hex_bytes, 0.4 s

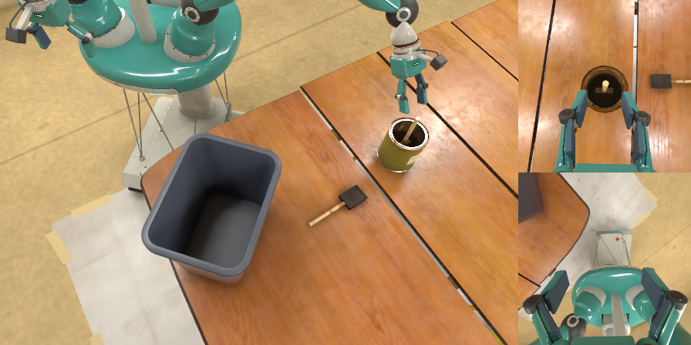R -402 617 639, 0 100 0, -97 0 24, 96. L 397 817 656, 30 82 -49, -86 0 -52, 48. Camera 1796, 0 88 48, 100 0 0

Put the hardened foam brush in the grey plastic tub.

8008008008008008000007E280DA038048157E3B3A
